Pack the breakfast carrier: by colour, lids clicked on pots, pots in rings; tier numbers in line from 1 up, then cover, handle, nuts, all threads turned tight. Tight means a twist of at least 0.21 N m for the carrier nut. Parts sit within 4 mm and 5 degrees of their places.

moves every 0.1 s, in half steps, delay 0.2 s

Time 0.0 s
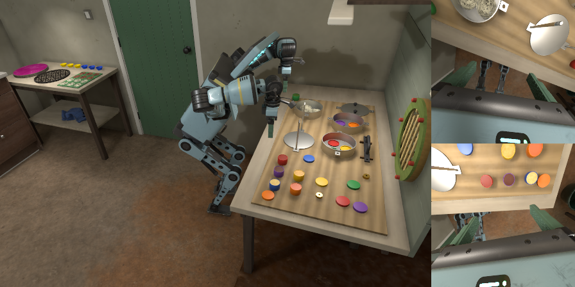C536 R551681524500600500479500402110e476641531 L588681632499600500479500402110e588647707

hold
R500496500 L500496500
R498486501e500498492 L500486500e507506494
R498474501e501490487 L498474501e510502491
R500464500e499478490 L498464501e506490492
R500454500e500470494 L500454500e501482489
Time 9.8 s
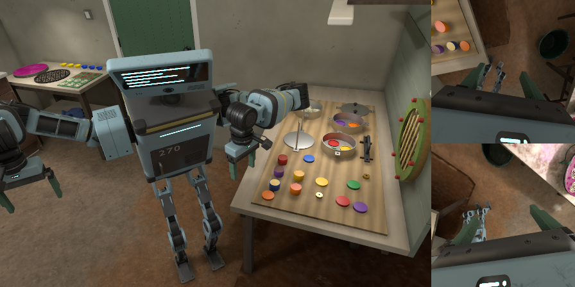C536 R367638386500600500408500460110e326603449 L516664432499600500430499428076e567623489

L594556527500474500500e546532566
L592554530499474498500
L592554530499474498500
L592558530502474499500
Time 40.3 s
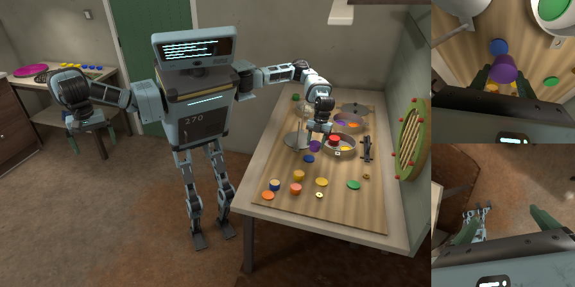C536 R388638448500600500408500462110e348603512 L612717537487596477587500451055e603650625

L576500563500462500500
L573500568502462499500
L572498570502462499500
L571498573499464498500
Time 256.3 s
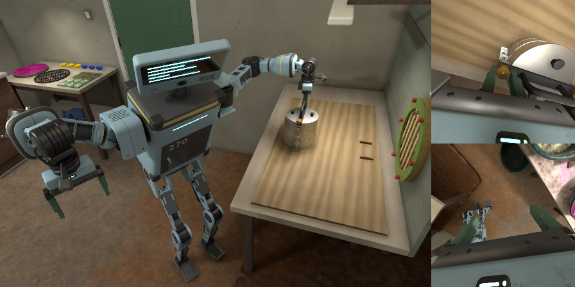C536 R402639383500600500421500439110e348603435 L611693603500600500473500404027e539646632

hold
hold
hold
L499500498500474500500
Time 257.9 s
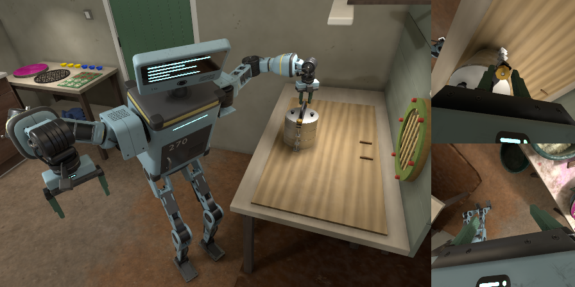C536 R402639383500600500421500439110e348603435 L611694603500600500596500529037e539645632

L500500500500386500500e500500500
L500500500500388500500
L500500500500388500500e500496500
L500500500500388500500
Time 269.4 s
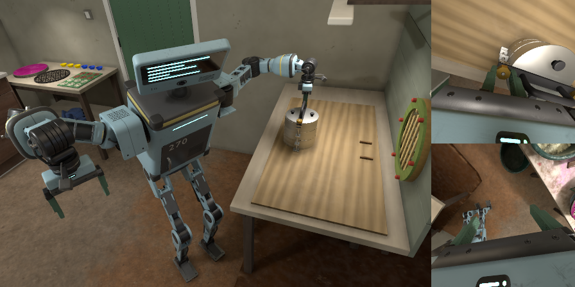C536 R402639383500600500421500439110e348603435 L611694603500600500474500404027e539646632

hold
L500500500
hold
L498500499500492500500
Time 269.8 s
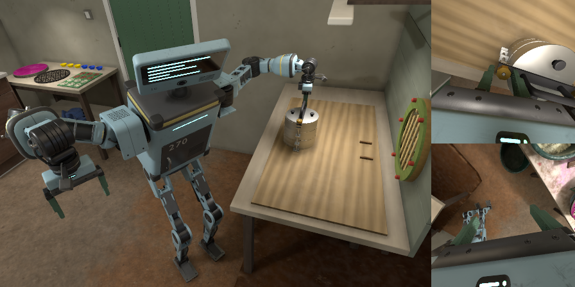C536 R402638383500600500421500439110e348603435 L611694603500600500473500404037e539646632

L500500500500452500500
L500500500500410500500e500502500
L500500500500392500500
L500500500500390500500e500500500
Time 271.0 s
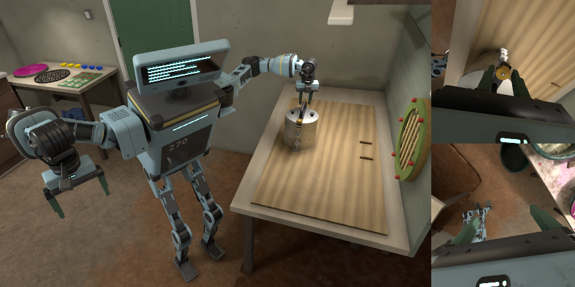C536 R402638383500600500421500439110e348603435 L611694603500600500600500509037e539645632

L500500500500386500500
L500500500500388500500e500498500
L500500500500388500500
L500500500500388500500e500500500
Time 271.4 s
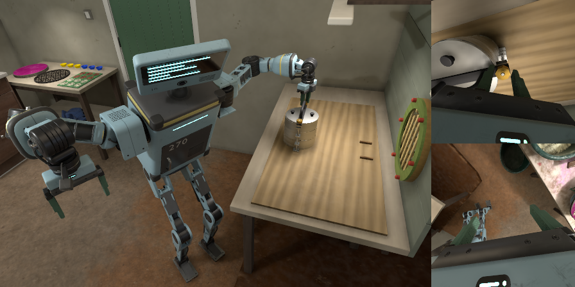C536 R402638383500600500421500439110e348603435 L611694603500600500559500581037e539644632

L500500500500388500500
L500500500500388500500e500498500
L500500500500388500500
L500500500500388500500e502500499
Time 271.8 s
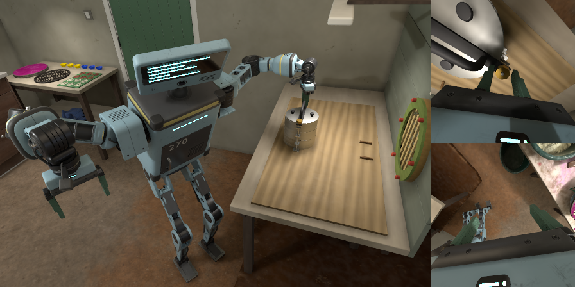C536 R402638383500600500421500439110e348603435 L611694603501600500479501598037e539644632

L500500500500388500500
L500500500500388500500e502498499
L500500500500388500500
L500500500500388500500e500500500
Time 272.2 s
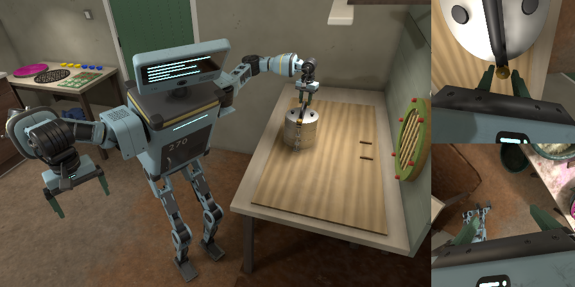C536 R402638383500600500421500439110e348603435 L611694603501600500413501549037e539643632

L500500500500388500500
L502500499500396500485
L500500500500434500500
L500500500500476500500
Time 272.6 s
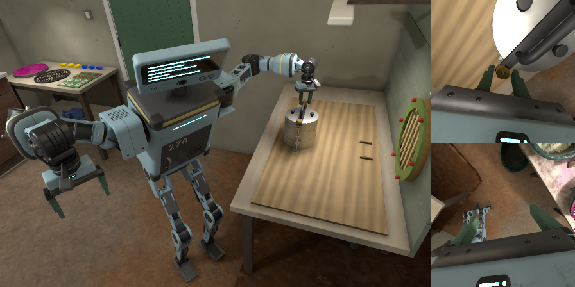C536 R402639383500600500421500439110e348603435 L611694603501600500405501468037e539642632

hold
L502500499500508500500e502508499
L502500499500546500492e502510499
L502500499500588500500
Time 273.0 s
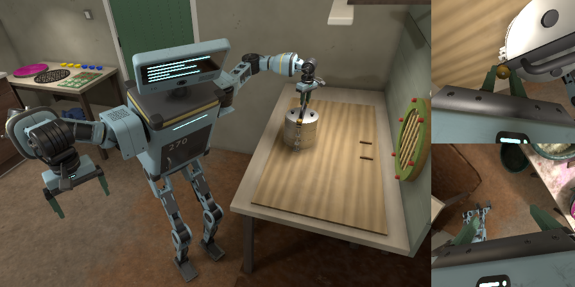C536 R402639383500600500421500439110e348603435 L611694603500600500413501451027e539642632

L500500500500606500500e502502499
L500500500500608500500
L500500500500608500500e502506499
L500500500500610500500
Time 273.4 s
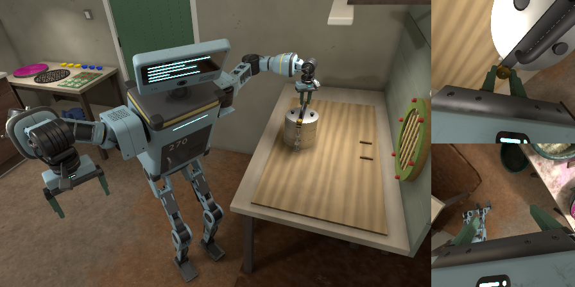C536 R402638383500600500421500439110e348603435 L611694603501600500401501512027e539643632

L500500500500610500500e502504499
L500500500500610500500
L498500501500608500500e502502499
L498500501502608499500
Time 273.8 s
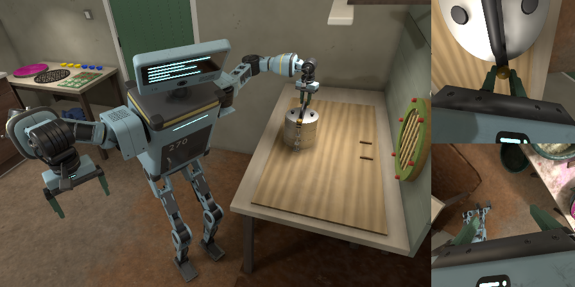C536 R402638383500600500421500439110e348603435 L611694603501600500441501581027e539643632

L498500501502608499500e502504499
L498500501502608499500
L498500501502610499500e502504499
L499500502502610499500
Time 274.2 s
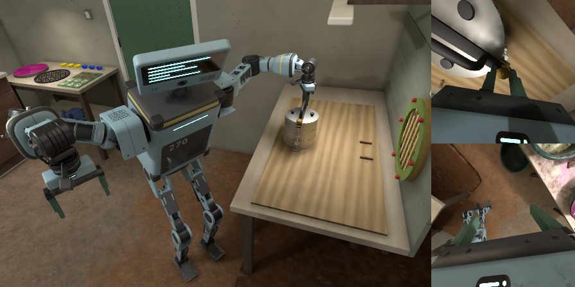C536 R402639383500600500421500439110e348604435 L611694603501600500519500598027e539644632

L499500502502610499500e502504499
L499500502502608499500
L499500502502608499500e502502499
L499502502502608499500
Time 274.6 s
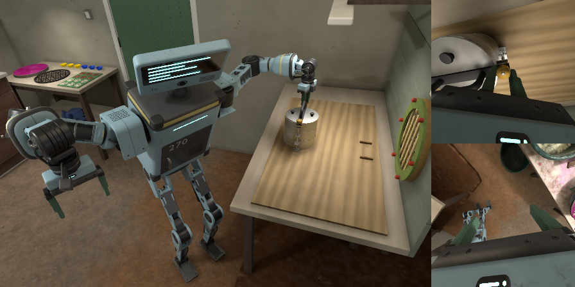C536 R402639383500600500421500439110e348604435 L611694603501600499585500553027e539645632

L499502502502610499500e502504499
L501502502502610499500
L501502502500610500500e502502499
L501502504500610500500
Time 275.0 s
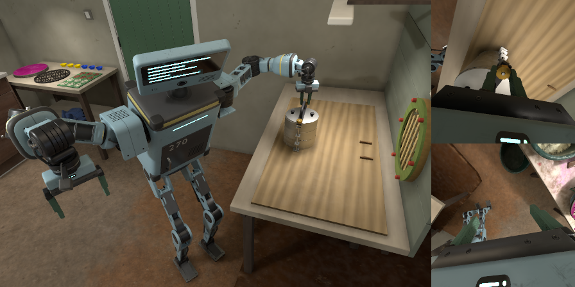C536 R402639383500600500421500439110e348604435 L611694603500600500597499474027e539645632

L501502502502610499500e502504499
L500502500502604499490
L498500501500568500490
L498500501500526500490
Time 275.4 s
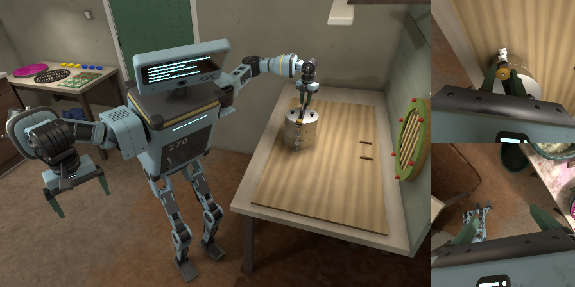C536 R402639383500600500421500439110e348604435 L611694603500600500549500413030e539646632

L501500502500504500490
hold
hold
hold
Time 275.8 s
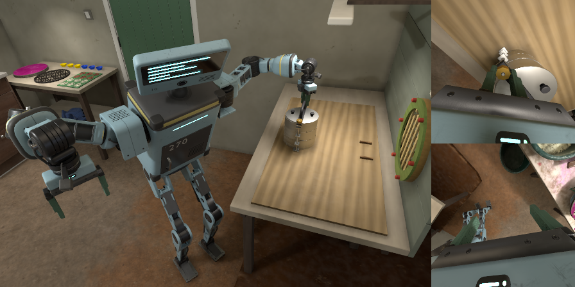C536 R402639383500600500421500439110e348604435 L611694603501600500530499405028e539645632

L501500502500500500512
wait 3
L500500500
hold
L499492498
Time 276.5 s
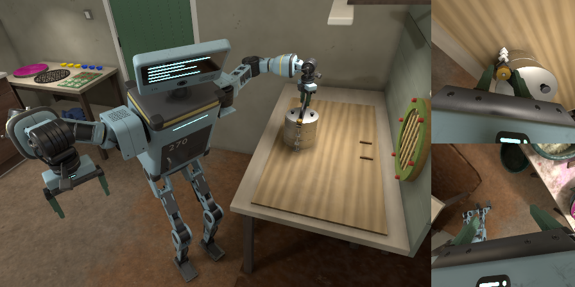C536 R402638383500600500421500439110e348604435 L611695603500600500530500405040e539645632

L500480500
L500462500e507500496
L499442498
L497440495500496500500
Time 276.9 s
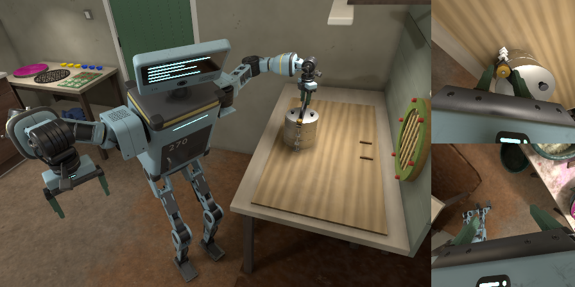C536 R402639383500600500421500439110e348604435 L611690603501600500530500405040e539645632

L496458491500488500500e503478497
L494474485500470500500e499468498
L492478477500448500500e497462497
L488480468500430500500e497458495
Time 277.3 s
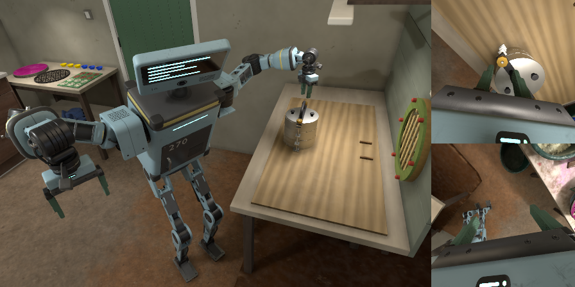C536 R402638383500600500421500439110e348603435 L610680601501600500541499409040e540641631

L484482461500416500500
L483486457500410500500
L482494453500408500500
L481498449498408501500
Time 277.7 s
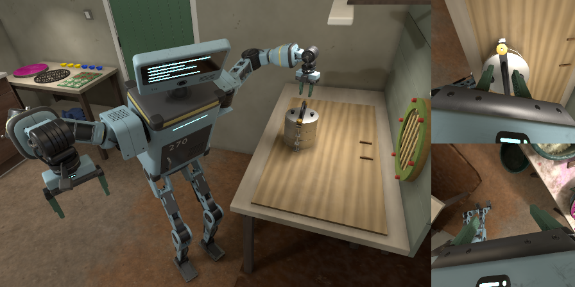C536 R402638383500600500421500439110e348603435 L607676594501600500580499440040e539635630

L481498449498408499500e509496494
L481498449499408498500e511500493
L481500449500408500500
L481500449498408501500
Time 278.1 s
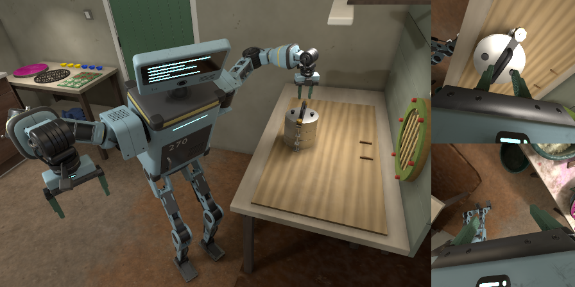C536 R402639383500600500421500439110e348603435 L602676582501600500599499514040e541632629

L481500449498408501500
L481500449500408500500e518500489
L481500449499408498500
L483502451499410498500
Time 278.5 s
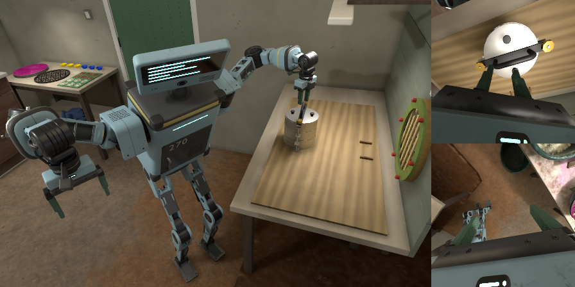C536 R402638383500600500421500439110e348603435 L598676571500600500568500574040e545631626

L482506455498414501500
L486510460498422501500e517504487
L488514468500428500500e516506490
L490514478500440500500
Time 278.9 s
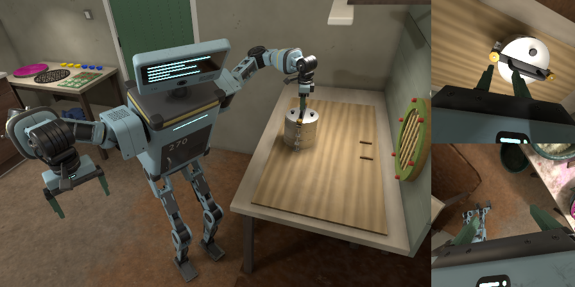C536 R402639383500600500421500439110e348603435 L594677561501600500510500599040e548631623

L494512485500456500500
L497508490500476500500
hold
L500500500500498500500
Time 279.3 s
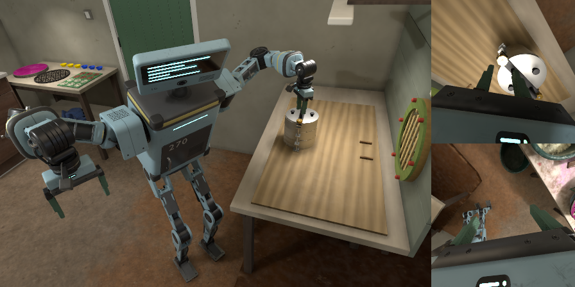C536 R402638383500600500421500439110e348603435 L592680557500600501477500597040e550631622

hold
hold
hold
L500504500498504501500
L500508500498510501500
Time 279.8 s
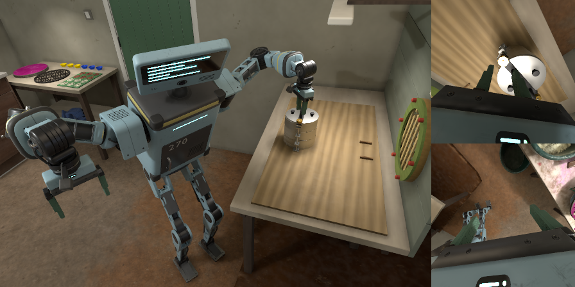C536 R402638383500600500421500439110e348603435 L592680557500600501476500597040e550631622

L498514501500520500500
L498518501500530500500
L500522500500532500500
L500522500500530500500
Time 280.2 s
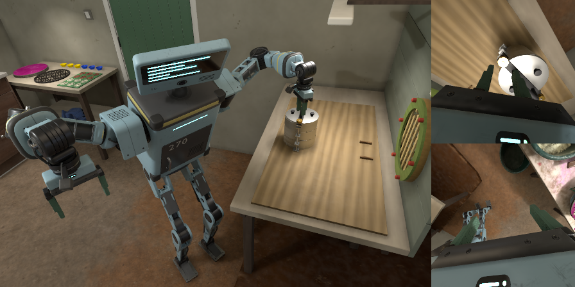C536 R402638383500600500421500439110e348603435 L592682557500600500487500599040e550631622

L499522498500522500500
L500522500500514500500
L500530500
L500534500
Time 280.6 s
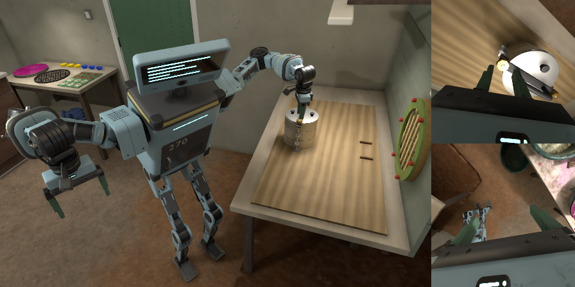C536 R402638383500600500421500439110e348603435 L592686557500600500505500600040e550631622

L500530500
L500520500
L500510500
hold
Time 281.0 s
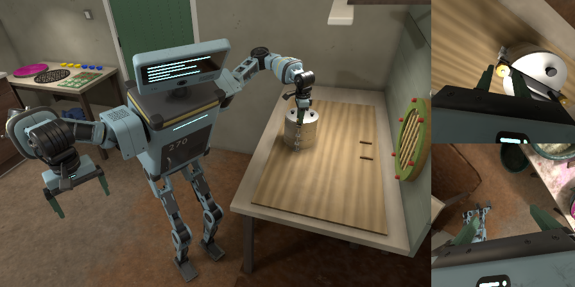C536 R402638383500600500421500439110e348603435 L592693557500600500508500600040e550631622

hold
L500500500500500500482
hold
hold
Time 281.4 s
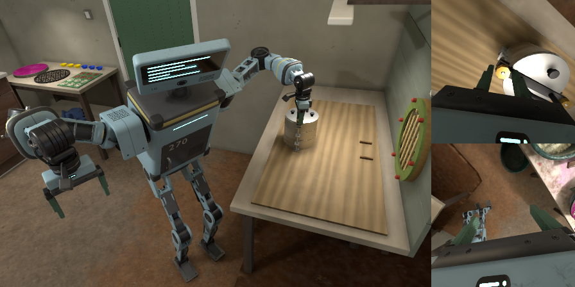C536 R402638383500600500421500439110e348603435 L592694557500600500508500600039e550631622

hold
hold
L500500500500500500492
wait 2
L500500500500546500500e501510502
L500500500500594500500
L500500500500610500500
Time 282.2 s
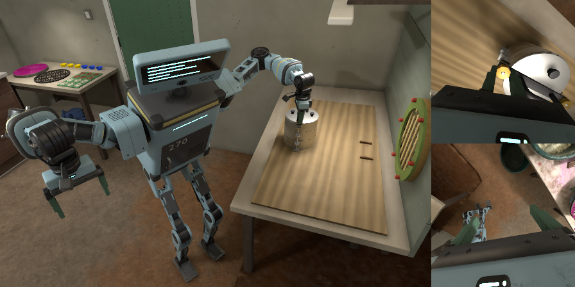C536 R402639383500600500421500439110e348603435 L592694557500600500512500599027e550632622

L500500500500610500500
L501500502500610500500e501508502
L501500502502612499500
L501500502502612499500
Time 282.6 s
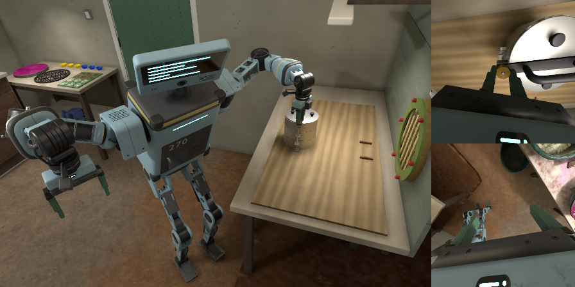C536 R402638383500600500421500439110e348603435 L592694557500600499581501559027e550633623

L501500502502610499500
L502500501502610499500e502510501
L502500501502612499500
L502500501500612500500
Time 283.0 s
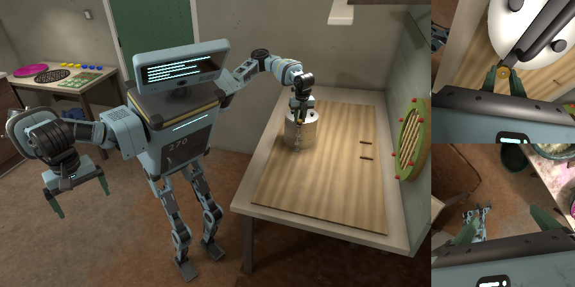C536 R402639383500600500421500439110e348603435 L592694557500600499598500480027e550634623

L502500501500604500500
L502500501502566499500
hold
hold
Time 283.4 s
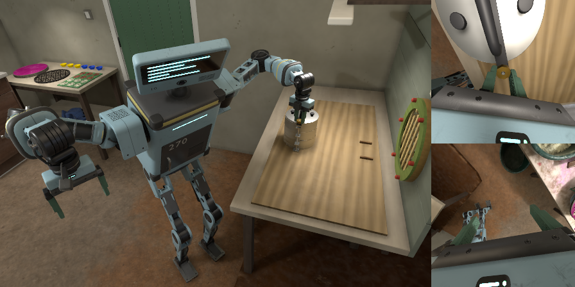C536 R402639383500600500421500439110e348603435 L592694557500600499557500418027e551635623

hold
L502500501500544500500e502510499
L502500501500586500500
L504502501500602500500
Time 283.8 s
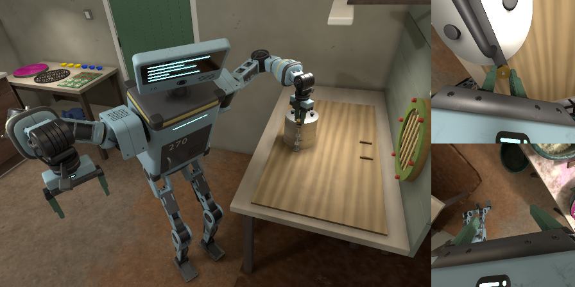C536 R402639383500600500421500439110e348603435 L592694557500600499550500413027e551635623

L504502501500604500500
L504502501500606500500
L504502499500598500500e501506502
L502502499499562498500
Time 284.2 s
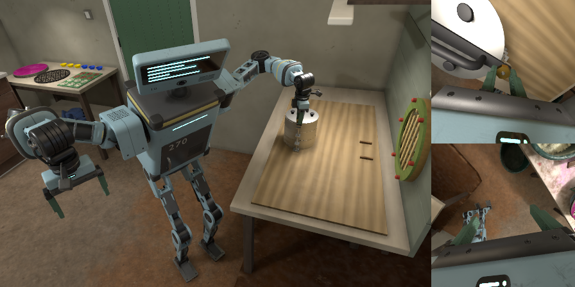C536 R402638383500600500421500439110e348603435 L592694557499600499477499403027e551636623

L502502499499526498500
hold
hold
L501500502502502499512
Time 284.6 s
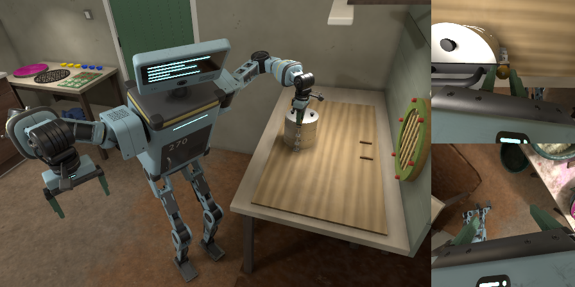C536 R402639383500600500421500439110e348603435 L592694557500600499443499418028e551636623

hold
hold
hold
hold
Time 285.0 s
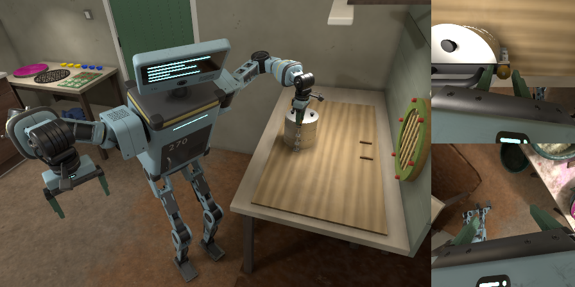C536 R402638383500600500421500439110e348603435 L592694557500600500443500418040e551636623

L500488500
L500472500
L500452500
L500438500
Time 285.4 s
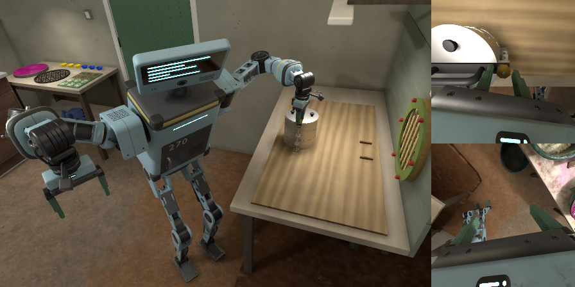C536 R402638383500600500421500439110e348603435 L592691557500600500443500418040e551636623

L501446504500494500500
L503464510501484502500e502506499
L506474517501464502500
L510476524498444501500
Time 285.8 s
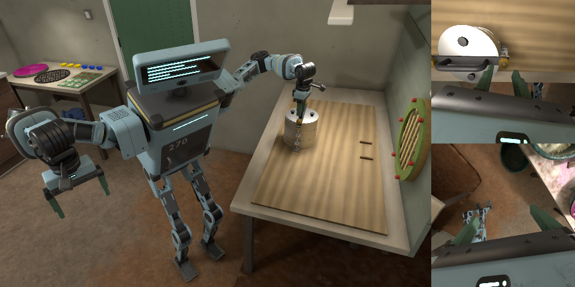C536 R402639383500600500421500439110e348603435 L592680558500600500447500415040e551637623

L513482536500430500500
L516488545500422500500
L519494551500416500500e477488514
L522498552500412500500
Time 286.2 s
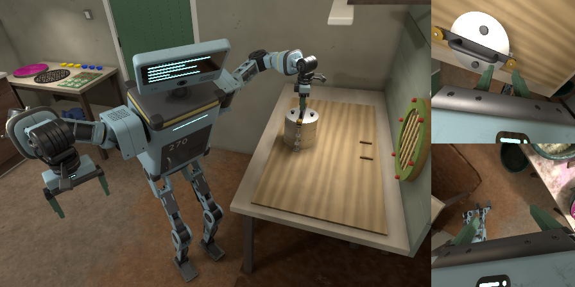C536 R402638383500600500421500439110e348603435 L595676566500600500494500400040e547634625

L522502554500412500500
L521502557500412500500
L520502555500412500500e480488509
L522504554500412500500e482490509
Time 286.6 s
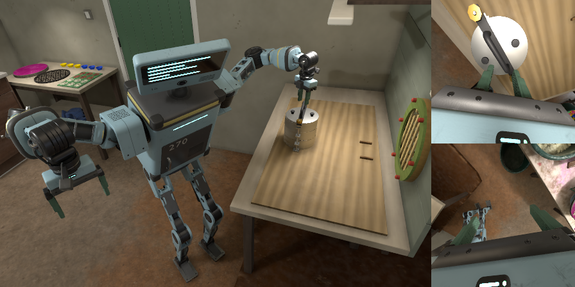C536 R402638383500600500421500439110e348603435 L600676578499600499558500418040e542630628

L523506556502412499500e485488506
L523508556502412499500e486488504
L522510554500412500500e488488503
L520508553500414500500e492490502
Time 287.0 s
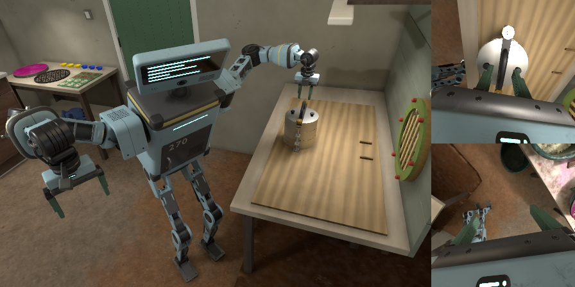C536 R402639383500600500421500439110e348603435 L605677590500600500596500472040e539628629

L519508551500420500500
L518508545500430500500
L512504532502450499500
L507504519502470499500
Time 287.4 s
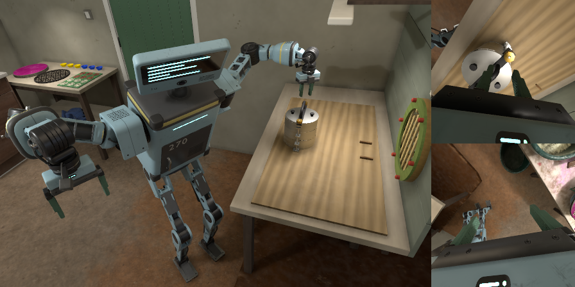C536 R402639383500600500421500439110e348603435 L610679601500600499595501531040e538626629

L504502507500486500500
hold
hold
hold
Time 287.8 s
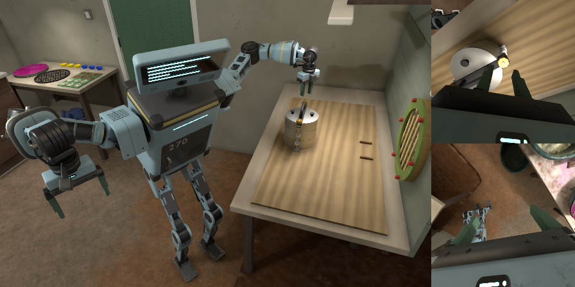C536 R402638383500600500421500439110e348603435 L611680603500600499590501545040e538625629

hold
L500504500500506500500
L500512500500514500500
L502520499499526498500
L502526499499534498500
L500526500502532499500
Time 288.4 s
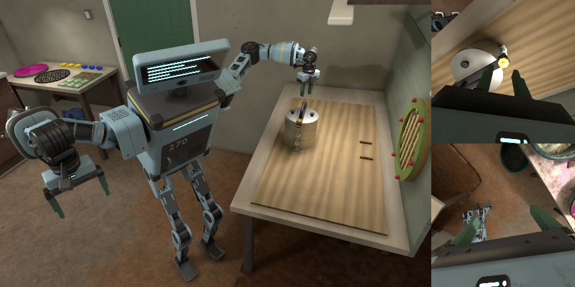C536 R402638383500600500421500439110e348603435 L611681603500600499593501538040e538626629

L499526498502524499500
L500532500500512500500e503514503
L502540499
L502536499
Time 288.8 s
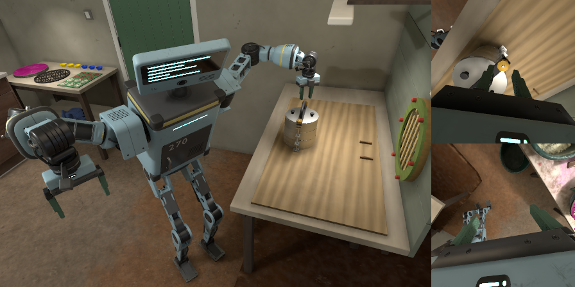C536 R402638383500600500421500439110e348603435 L611687603500600500598500517040e538628630

L500526500500500500482
hold
L499504498
hold
